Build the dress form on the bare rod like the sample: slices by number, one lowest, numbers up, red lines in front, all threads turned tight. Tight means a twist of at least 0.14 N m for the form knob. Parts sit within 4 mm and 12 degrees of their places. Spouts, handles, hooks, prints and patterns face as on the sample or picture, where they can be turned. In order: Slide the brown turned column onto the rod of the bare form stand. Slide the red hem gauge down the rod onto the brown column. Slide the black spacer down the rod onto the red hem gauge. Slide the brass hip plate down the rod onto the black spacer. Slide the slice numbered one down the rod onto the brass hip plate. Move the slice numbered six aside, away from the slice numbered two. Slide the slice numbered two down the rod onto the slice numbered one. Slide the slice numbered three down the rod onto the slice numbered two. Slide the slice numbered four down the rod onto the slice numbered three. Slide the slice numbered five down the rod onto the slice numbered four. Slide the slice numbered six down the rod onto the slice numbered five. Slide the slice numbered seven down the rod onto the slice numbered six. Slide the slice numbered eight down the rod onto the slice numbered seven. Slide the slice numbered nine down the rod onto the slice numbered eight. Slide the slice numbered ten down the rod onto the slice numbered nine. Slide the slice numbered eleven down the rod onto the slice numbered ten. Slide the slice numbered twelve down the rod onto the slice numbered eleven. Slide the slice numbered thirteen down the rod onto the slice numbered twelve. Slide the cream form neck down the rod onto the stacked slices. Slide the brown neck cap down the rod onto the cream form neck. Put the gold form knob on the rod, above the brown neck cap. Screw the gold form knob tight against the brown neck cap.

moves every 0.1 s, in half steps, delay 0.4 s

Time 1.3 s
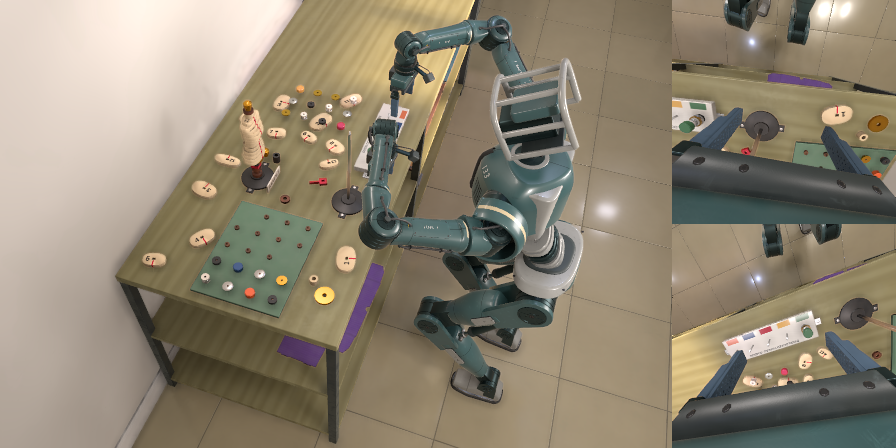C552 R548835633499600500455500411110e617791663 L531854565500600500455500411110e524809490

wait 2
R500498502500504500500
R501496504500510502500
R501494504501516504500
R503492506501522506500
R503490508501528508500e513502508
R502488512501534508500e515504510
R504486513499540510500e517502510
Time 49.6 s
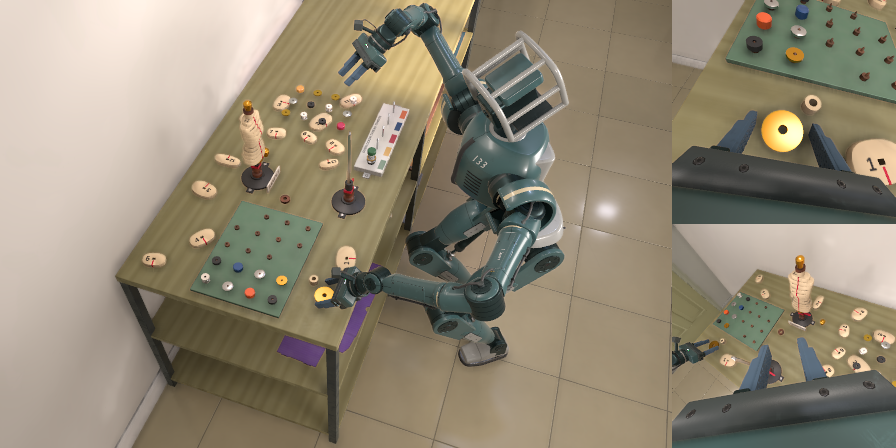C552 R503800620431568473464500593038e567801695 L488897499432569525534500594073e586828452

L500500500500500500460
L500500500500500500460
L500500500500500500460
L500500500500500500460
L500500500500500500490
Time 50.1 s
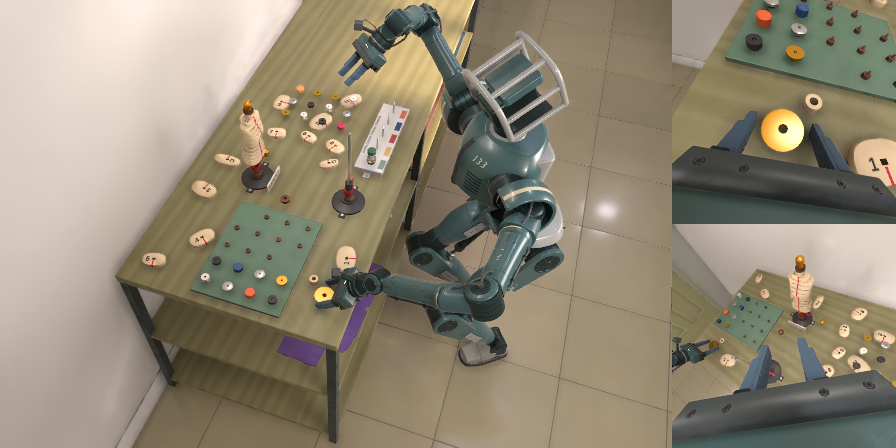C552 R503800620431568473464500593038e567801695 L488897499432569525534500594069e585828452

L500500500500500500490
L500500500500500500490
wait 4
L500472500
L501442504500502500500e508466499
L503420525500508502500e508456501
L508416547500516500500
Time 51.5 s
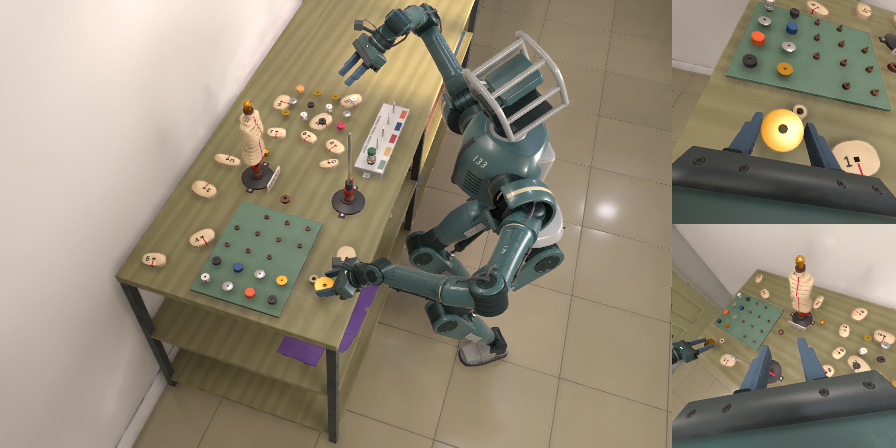C552 R503800620431568473464500593038e567801695 L489885502433569527538500593057e587822452

L514424582500526500500e479470522
L514422580500526500500e479470524
L514422580502526502500e479470526
L516424581502526500500e474476529
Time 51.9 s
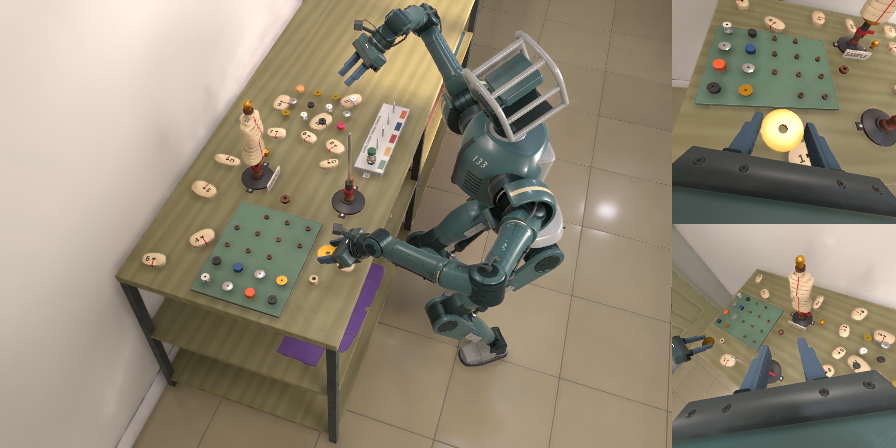C552 R503800620431568473464500593038e567801695 L491868519439570538553500585057e585816454

L518424583500528500500
L520426583500528500500
L519426585500528500500
L521428585502528500500
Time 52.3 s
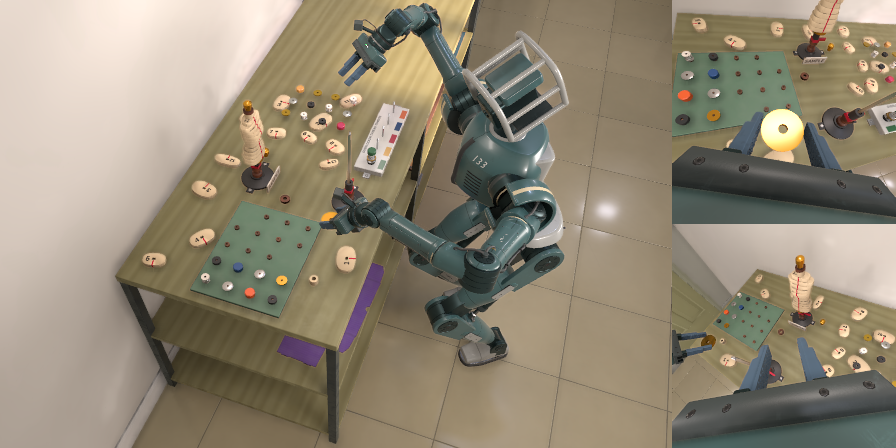C552 R503800620431568473464500593038e567801695 L494852537448569550569500573057e580809459

L523430586502530500500
L525434586500530500500
L525436588500530502500
L525438590502530502500
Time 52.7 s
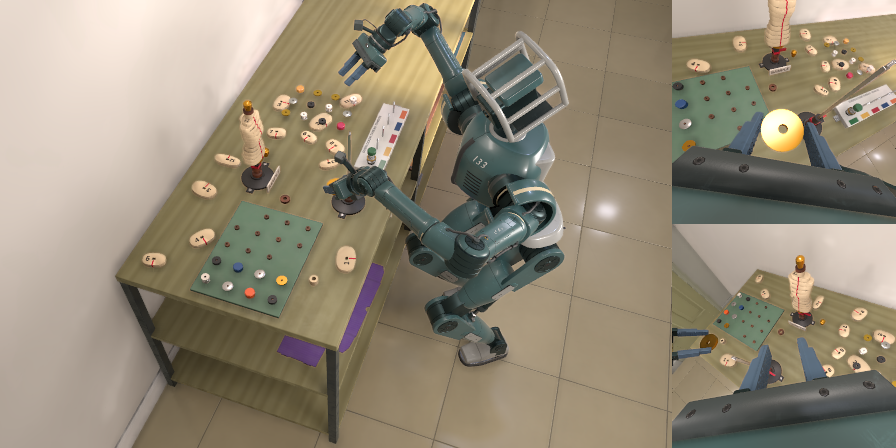C552 R503800620431568473464500593038e567801694 L498836555460570559582499557057e573805467

L524446584502528500500e470480565
L523458575500526500500
L518478561500520500500
L515502544502516500500
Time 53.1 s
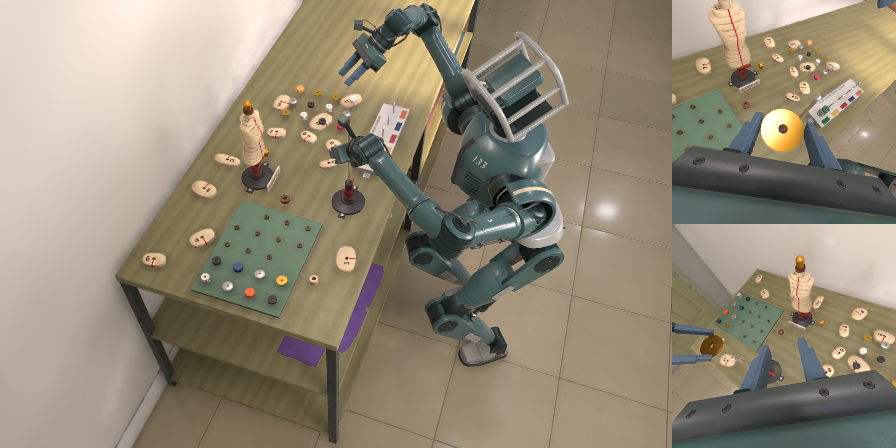C552 R503800620431568473464500593038e567801694 L503822574474570567593500537057e565801478

L507518521
L501522506
L500514498500500500500
L500506498
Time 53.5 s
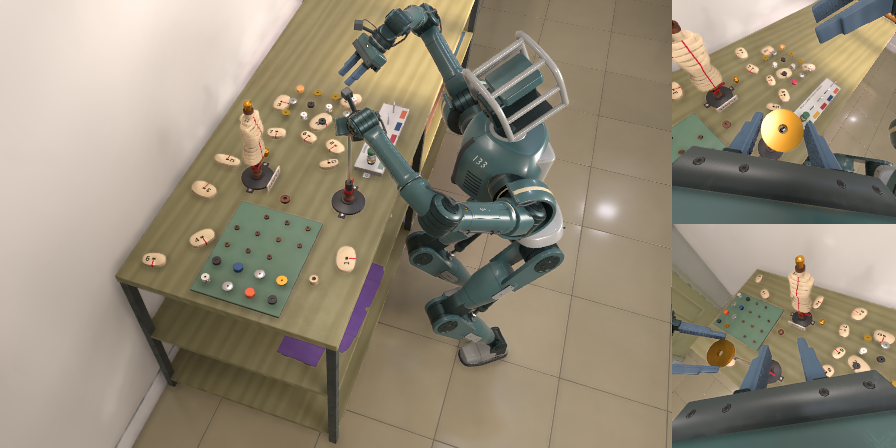C552 R503800620431568473464500593038e567801695 L507815589486570571598499520057e559798491

hold
hold
L498504500
L498510500
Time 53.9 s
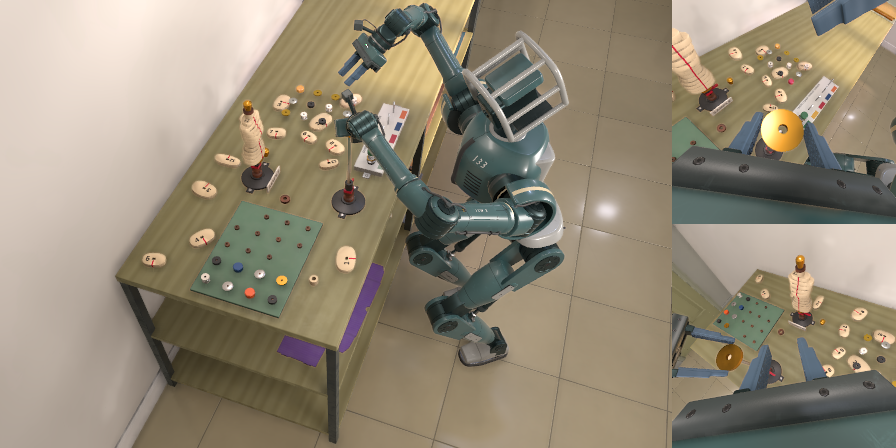C552 R503800620431568473464500593038e567801695 L508819590488569571598499518057e558800492

L498514500
L498514498
L500516498
L500516500
L500510500
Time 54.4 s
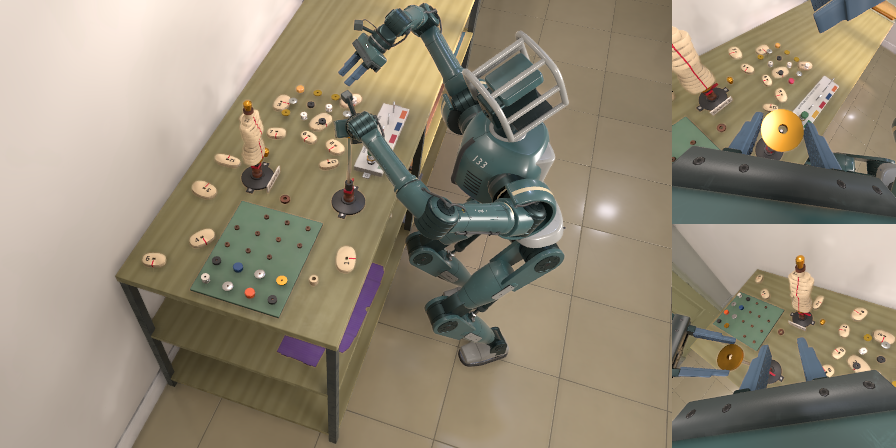C552 R503800620431568473464500593038e567801695 L508820590488569571598499518057e557800492

hold
hold
hold
L502518500
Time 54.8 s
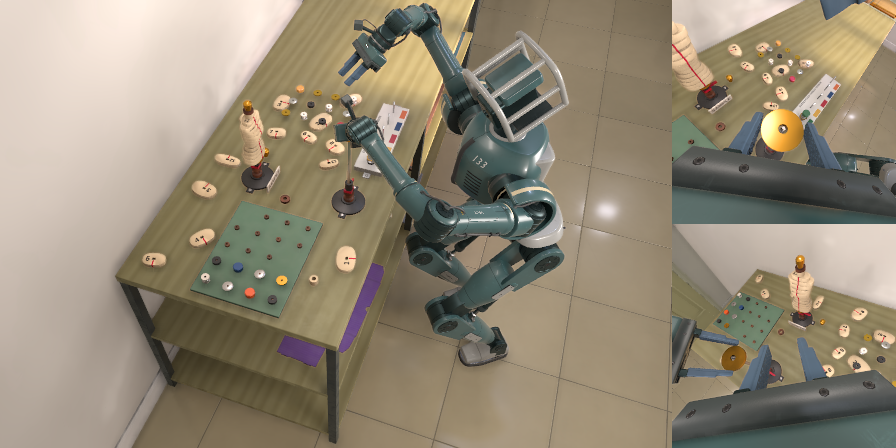C552 R503800620431568473464500593038e567801695 L508824590488569571598499518057e557802491

L502542500
L500564500
L500576500
L500588500e493532489
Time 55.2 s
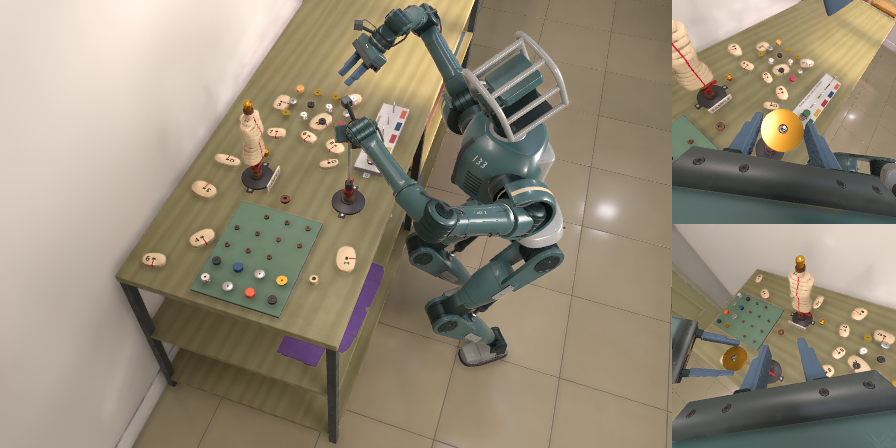C552 R503800620431568473464500593038e567801695 L507824590488569571598499518057e557802491

L500596500
L500596500
L500594498
L500584498
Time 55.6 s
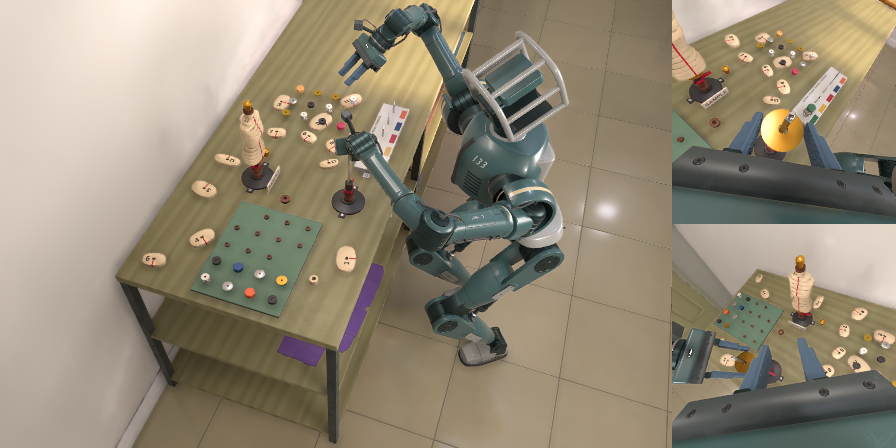C552 R503800620431568473464500593038e567801695 L508839590488569572598499518057e556808488

L502572500
L500558500
L500548500
L500534500
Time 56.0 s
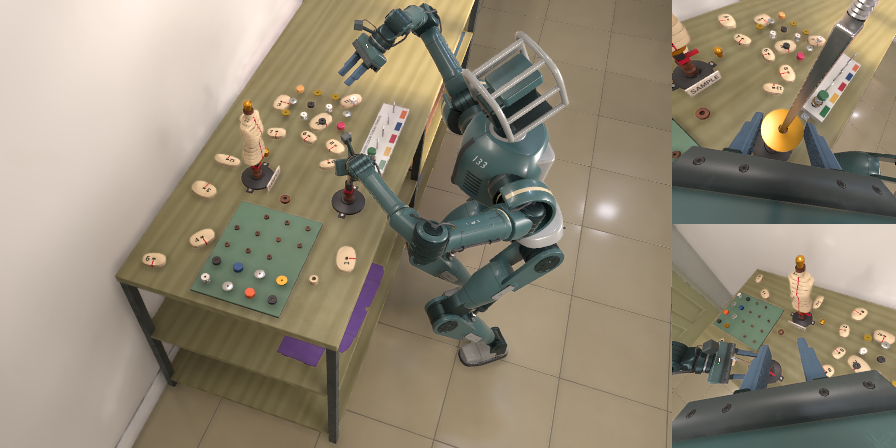C552 R503800620431568473464500593038e567801695 L508859590488569572598499517057e554816486

L500522500
hold
hold
hold
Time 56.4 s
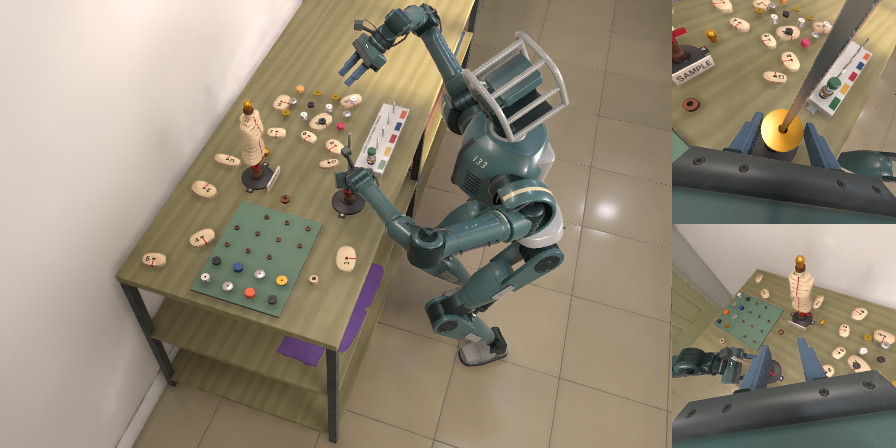C552 R503800620431568473464500593038e567801695 L508871590488569572598499517057e553823486

L500500500500500500513
hold
hold
hold
hold
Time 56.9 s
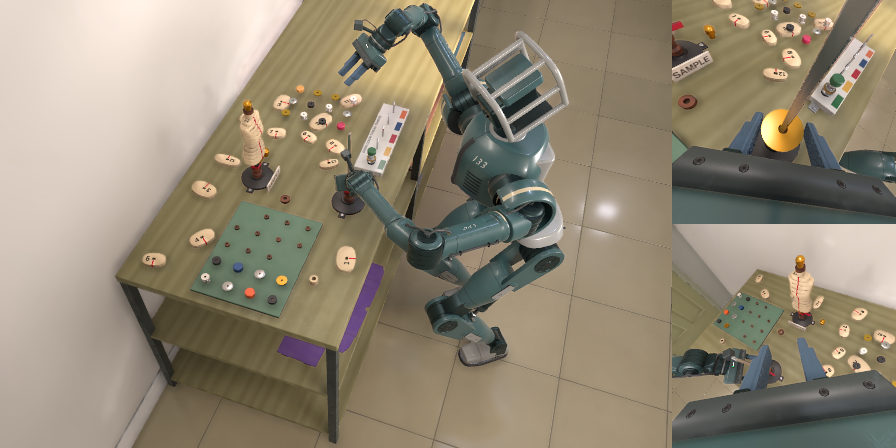C552 R503800620431568473464500593038e567801695 L508873590488569572598499517057e553824486

hold
L505482478500500500503
L508464455
L510448435e533476448
L512450425498504500500e537482444
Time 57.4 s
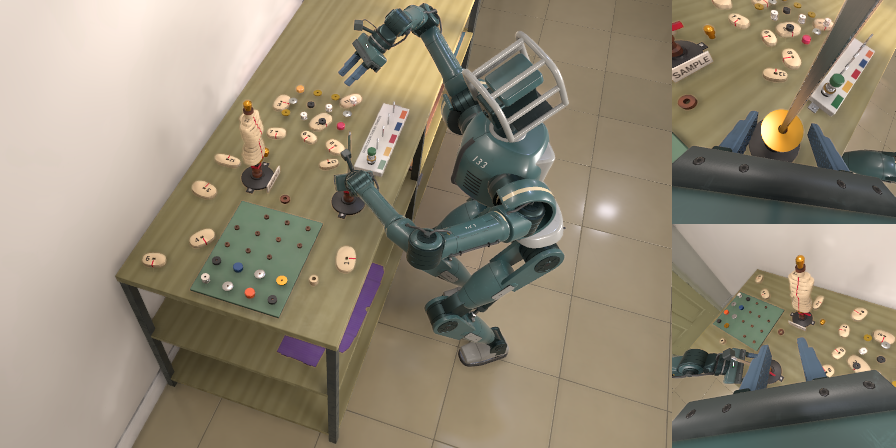C552 R503800620431568473464500593038e567801695 L508873590488569572598499517070e553824486

L505468412500510500500e540506441
L498498401500514498500
L491524396500516498500
L488536402500516500500
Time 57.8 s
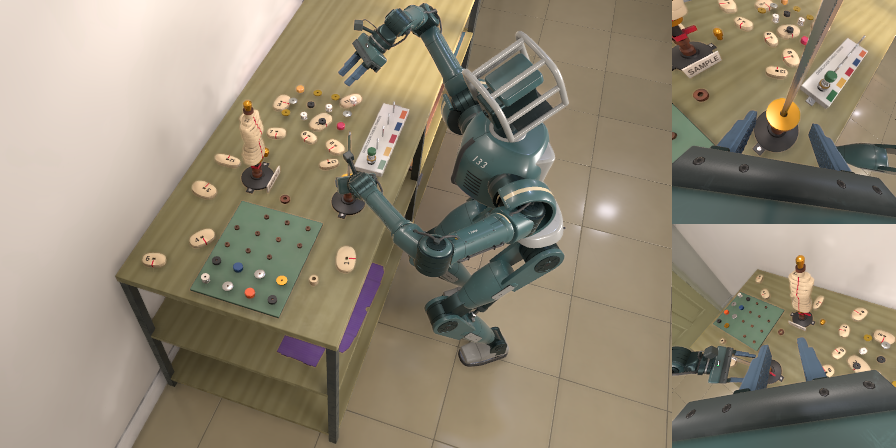C552 R503800620431568473464500593038e567801695 L510865580488569572598499517073e557822479

L488542404500514500500
L488546404500512500500
L488548408500512500500
L488548416500512500500
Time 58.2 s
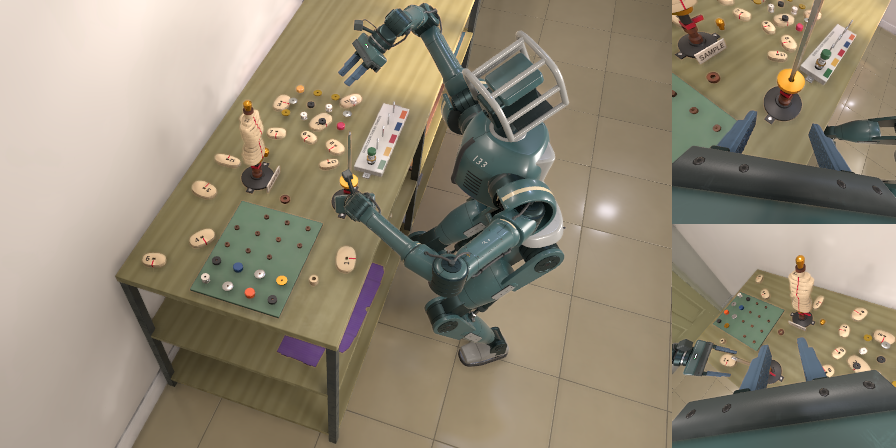C552 R503800620431568473464500593038e567801695 L510866559496569573600498507073e565826467

L489548430500510500500e509516493
L491546446500508500500e506514497
L494544469
L497538490498504500500
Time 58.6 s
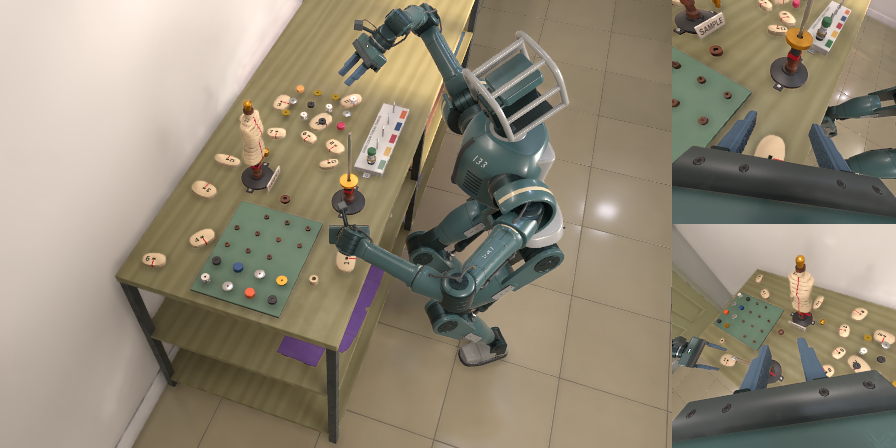C552 R503800620431568473464500593038e567801695 L507875539503568573600499498073e571834462

L500524500
hold
hold
L500500500
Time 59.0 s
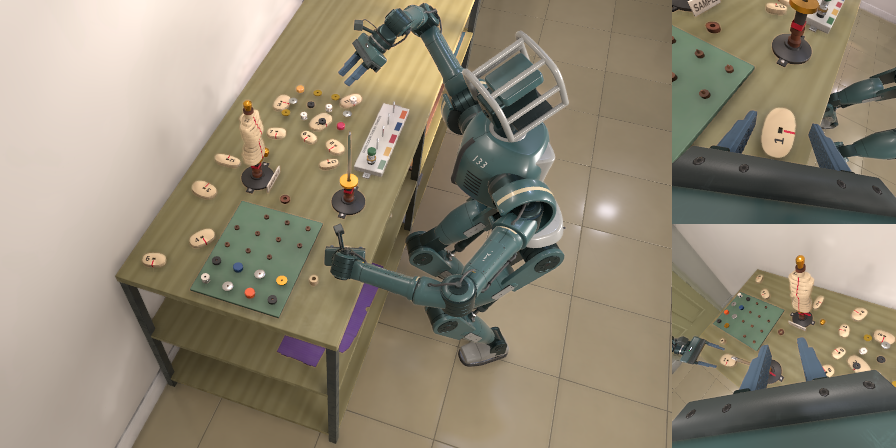C552 R503800620431568473464500593038e567801695 L506885529506568573600498493073e572838461

L500502500
L501518506
L500534512
L500540514
L501534510
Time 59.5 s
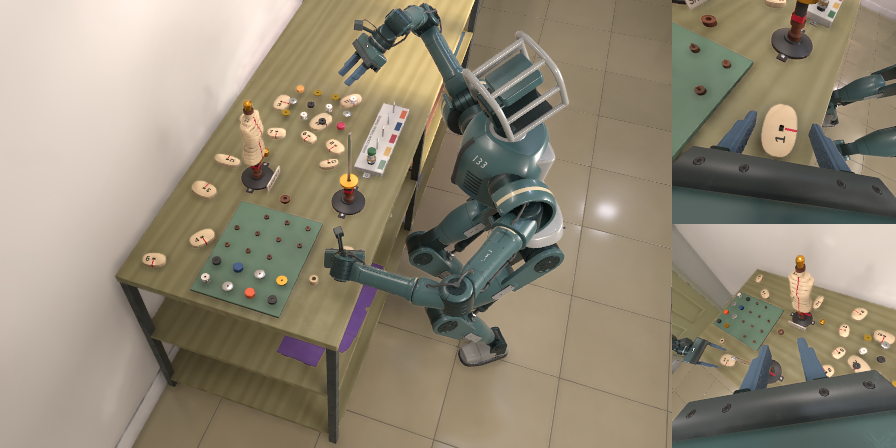C552 R503800620431568473464500593038e567801695 L506887530507568573600498492073e572840462

L501528504
L500520502
hold
hold
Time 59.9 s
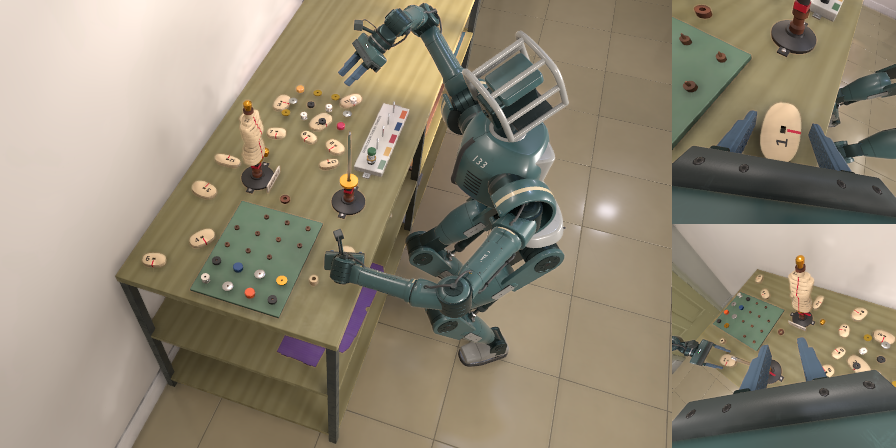C552 R503800620431568473464500593038e567801695 L506893532507568573600498492073e571842463

L500500500
hold
L500500500500500500460
L500500500500500500460
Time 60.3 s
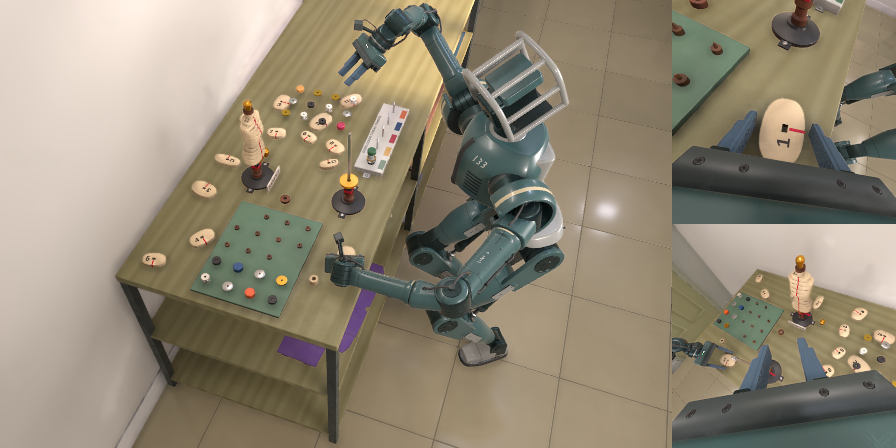C552 R503800620431568473464500593038e567801695 L506897532507568573600498492073e570844463

L500500500500500500460
L500500500500500500460
L500500500500500500490
L500500500500500500490
L500500500500500500490
hold
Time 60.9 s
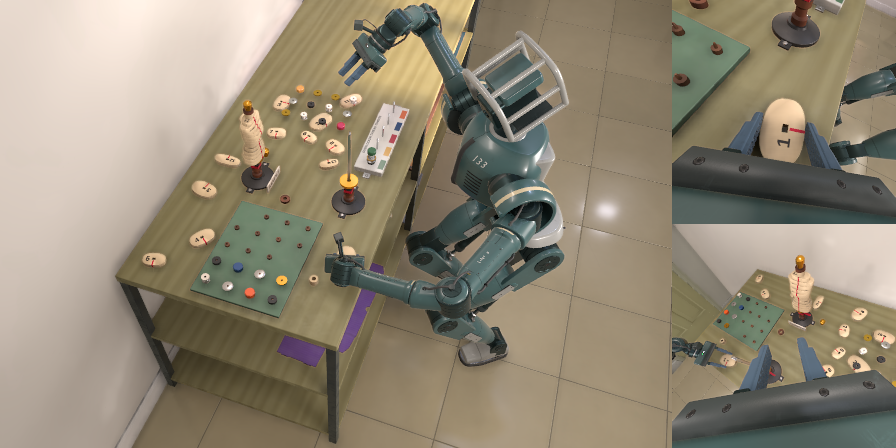C552 R503800620431568473464500593038e567801695 L506897532507568573600498492058e570844463

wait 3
L500474500
L500444502
L500420514500504500500
L502412529500508500500
L501408542500510500500e478454517
L502408551500510500500
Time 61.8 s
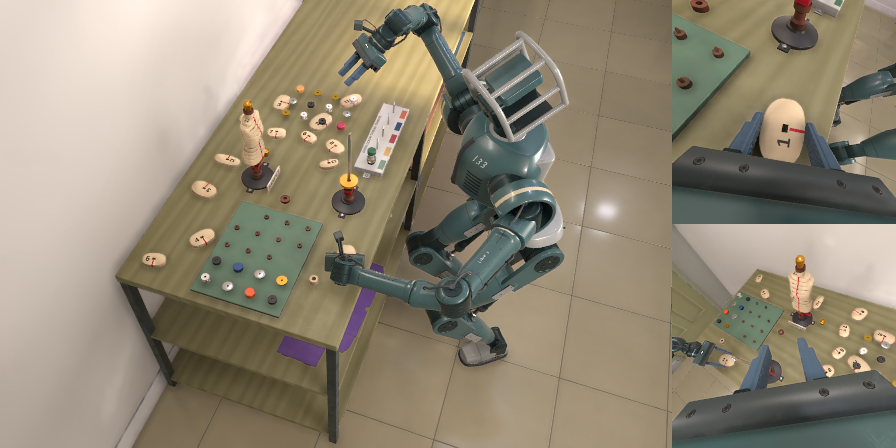C552 R503800620431568473464500593038e567801695 L506893532507568573600498492057e571844463

L501408553500510500500
L501408553500510500500
L503408553502510500500
L506408551502508500500
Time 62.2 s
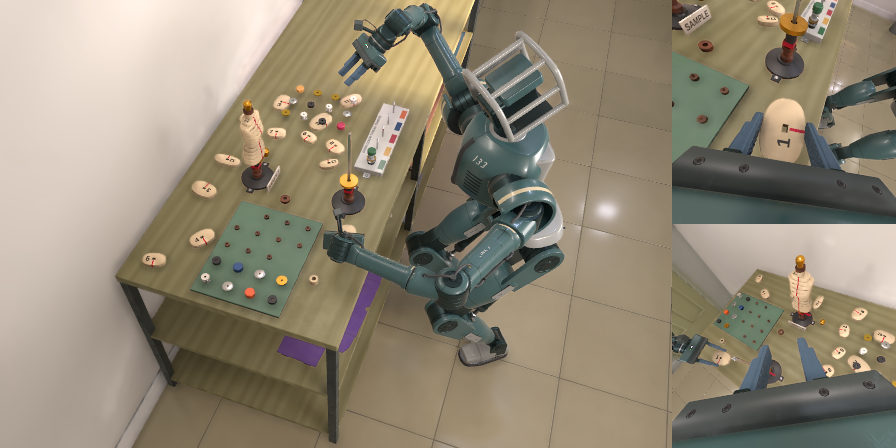C552 R503800620431568473464500593038e567801695 L506875539511569572599498487057e568836464

L504406551500508500500
L504406551500508500500e478450544
L505410553500508500500e480448548
L505410555500506500500e481452552
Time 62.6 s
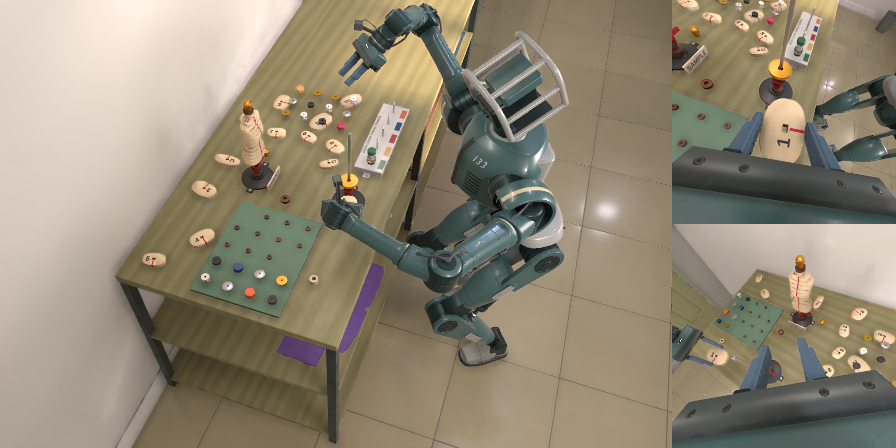C552 R503800620431568473464500593038e567801694 L506855550516569571598499479057e562827471

L505412559500506500500e482452560
L506416563500506500500
L505424569500506500500
L505432575502506500500
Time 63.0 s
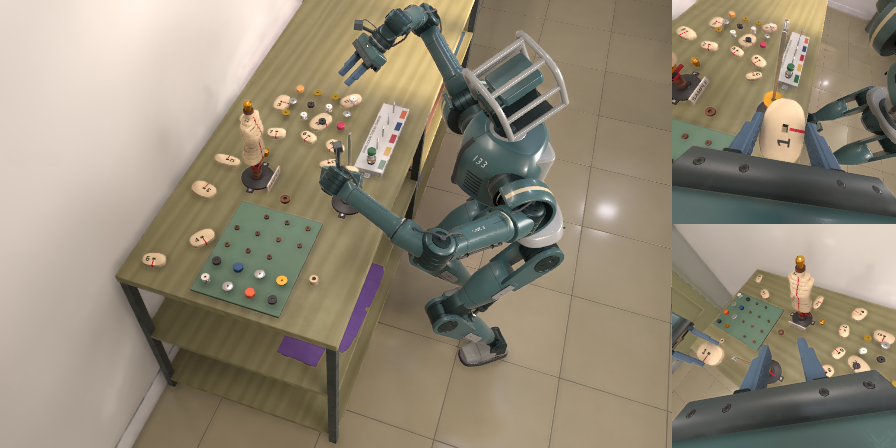C552 R503800620431568473464500593038e567800695 L507835561520569570597498474057e558817480

L502452579502506500500
L501472575
L499502556500502500500
L499524536500502500500
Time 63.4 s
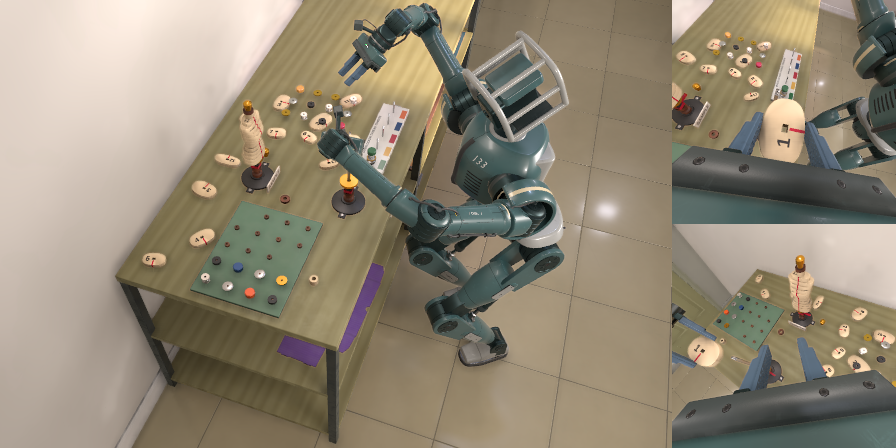C552 R503800620431568473464500593038e567801695 L508818575523569569595498470057e554807494

L498532516
L499528504
L500516498
hold
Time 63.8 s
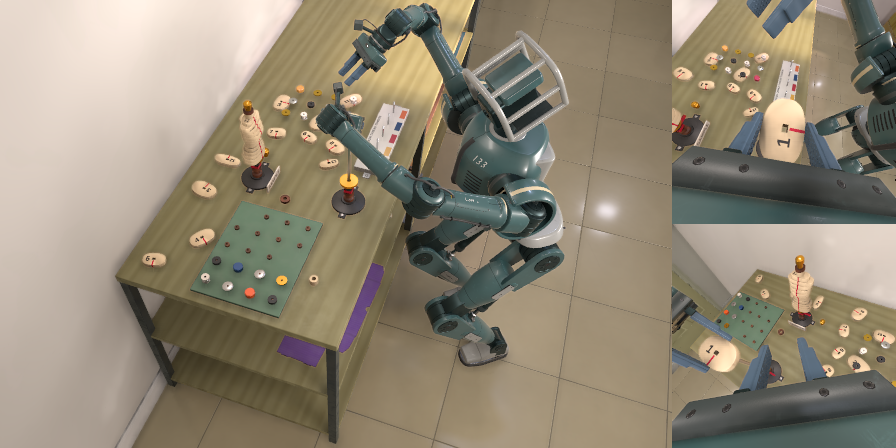C552 R503800620431568473464500593038e567801695 L508814589525569568594498467057e551803509

hold
hold
L500504500
L500508500
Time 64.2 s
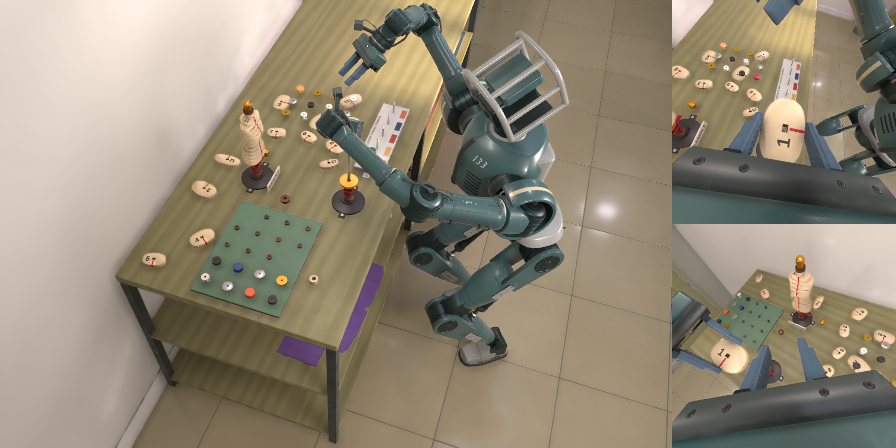C552 R503800620431568473464500593038e567801695 L508819590525569568594498467057e550806509

L500512500
L500514500
L500514500
L500512500
hold
